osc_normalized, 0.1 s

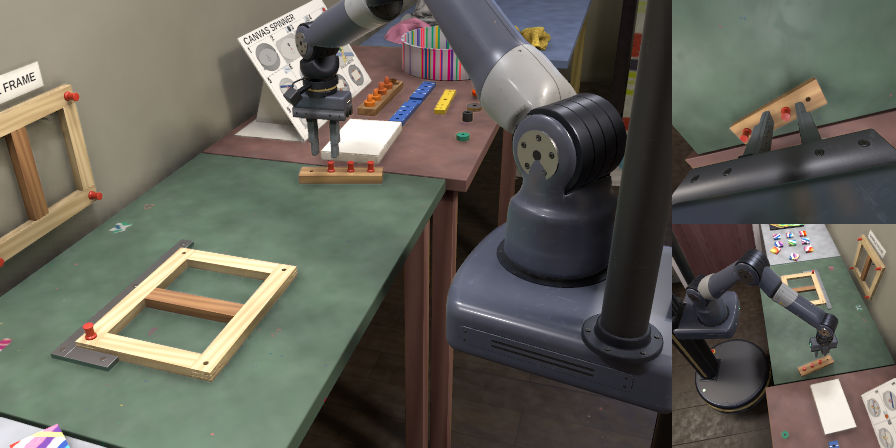R 594 -235 74, 0 0 -100, 98 17 0, 32. Base. Camera -142 884 615, 48 -74 -47, -85 -52 -5

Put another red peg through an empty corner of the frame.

[0.002, -0.033, -0.052, 0.000, 0.000, 0.000, 0.42, 0.000, 0.000, 0.000]
